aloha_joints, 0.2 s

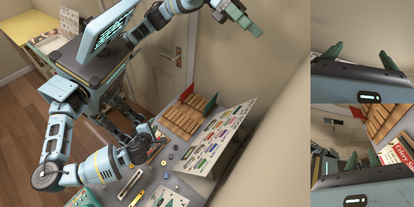R joints 108 60 -83 107 -38 58 -6, 453 -141 160, -17 88 -45, 46 -33 -82, 32. L joints 155 2 -92 30 113 -50 32, 734 3 587, 77 -54 -34, -32 -78 54, 110. Torso joints 375. Base. Camera 711 -472 811, -36 53 -77, 89 44 -12
[2.711, 0.034, -1.607, 0.521, 1.978, -0.874, 0.559, 1.00, 1.876, 1.055, -1.441, 1.876, -0.659, 1.016, -0.105, 0.29, 0.375, 0.000, 0.000, 0.000]

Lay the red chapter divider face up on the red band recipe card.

[2.711, 0.034, -1.607, 0.522, 1.978, -0.874, 0.560, 1.00, 1.917, 0.956, -1.449, 1.926, -0.811, 0.889, -0.061, 0.25, 0.375, 0.000, 0.000, 0.000]
